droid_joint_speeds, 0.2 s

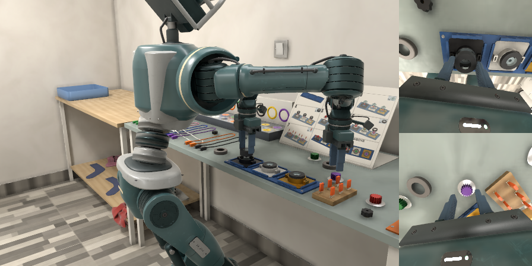R joints 97 53 -114 100 -89 71 -110, 461 -276 54, 0 0 -100, -41 -91 0, 43. L joints 81 14 -97 117 -101 86 -76, 297 -8 61, 0 0 -100, 1 -100 0, 48. Torso joints 369. Base. Camera -372 -1037 456, 41 87 -26, 90 -43 -3

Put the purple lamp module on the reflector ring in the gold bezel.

[-0.02, -0.01, 0.00, -0.02, 0.00, -0.01, 0.00, 0.61, 0.00, 0.00, 0.00, -0.01, 0.00, 0.00, -0.01, 0.62, 0.000, 0.000, 0.000, 0.00]
